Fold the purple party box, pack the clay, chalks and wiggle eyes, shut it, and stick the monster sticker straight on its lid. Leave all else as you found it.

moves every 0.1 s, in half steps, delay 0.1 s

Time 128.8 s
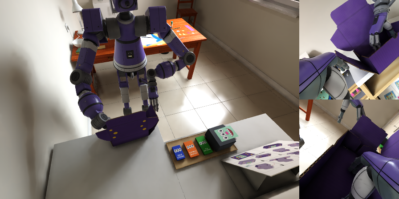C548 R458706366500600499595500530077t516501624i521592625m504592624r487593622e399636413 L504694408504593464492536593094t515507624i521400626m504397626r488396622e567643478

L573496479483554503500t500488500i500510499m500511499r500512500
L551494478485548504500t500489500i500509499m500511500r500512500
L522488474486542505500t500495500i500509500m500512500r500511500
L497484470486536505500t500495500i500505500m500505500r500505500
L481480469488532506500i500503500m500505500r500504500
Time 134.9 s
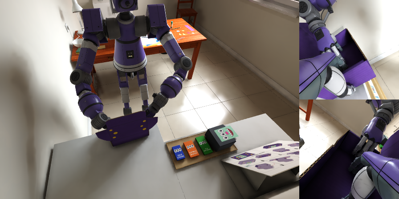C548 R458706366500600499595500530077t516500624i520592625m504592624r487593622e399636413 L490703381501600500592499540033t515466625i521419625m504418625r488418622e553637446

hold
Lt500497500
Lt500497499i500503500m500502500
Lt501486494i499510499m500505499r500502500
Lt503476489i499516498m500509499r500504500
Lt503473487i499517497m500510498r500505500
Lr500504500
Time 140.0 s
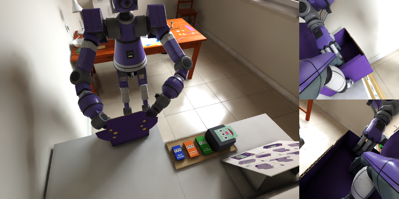C548 R458706366500600499595500530077t516501624i520592625m504592624r487593622e399636413 L493704381501600501593499537005t517451621i521432624m504430624r487429621e554637447

R493448502m501500501 L504502488500502500500
R496416499500502500500e462464492 L505504486500506500500
R486412505500504497500 L506506482500508500500t501479489i500515496m500506498
R474414508502508494500 L508506476500508500500
R451426513502518487500 L509506474501508498500
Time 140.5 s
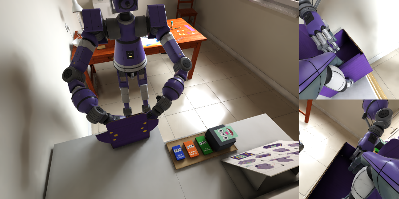C548 R456691367501600499596499529077t515501624i521593625m504593625r487593622e389630413 L494704377500600501594500533004t517450621i521431624m504430624r487430621e552637444

R427440518503526482500 L509506472501510498500
R412446522503530480500 L509506472501510498500
R411450524501532478500 L510506473500510500500
R412452522502532477500e409458577 L512506469500510500500
R409452523504532478500 L511506468501510498500
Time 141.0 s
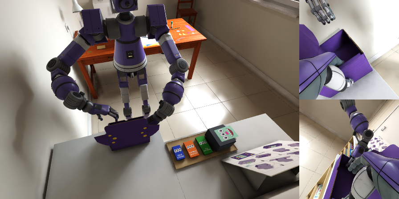C548 R437672372517599498599484505077t515501624i521593625m504593625r487594622e363623427 L497704369500600501597500524004t517450622i521431625m504430624r487430621e544635438

R409452523504532478500 L510508470501510498500
R415454522503532480500 L510506473498508499500
R446472513501520486500 L506506485498506499500t501481490
R483494503501506496500
L501506498501500498500
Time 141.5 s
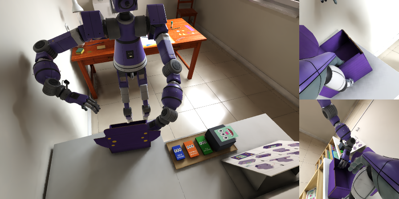C548 R416659377533594492592466479077t515501624i521593625m504593625r487594622e346607447 L499704362500600500599500516004t517450622i521431625m504430624r487430621e533631430

hold
hold
hold
hold
R502502501
R500502503
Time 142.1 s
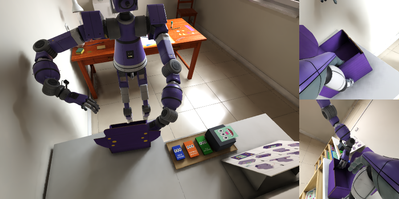C548 R416660377533594492592466478077t515501624i521593625m504593625r487594622e345607447 L499704362500600501599500515004t518450622i521431625m504430624r487430621e532631430

hold
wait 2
Lt500490496i499508498m500503499r500502500
Lt499500500i500501500m500501500r500501500
Lt500501500i500499500m500499500r500499500
Lt500501500i500498500m500498500r500498500
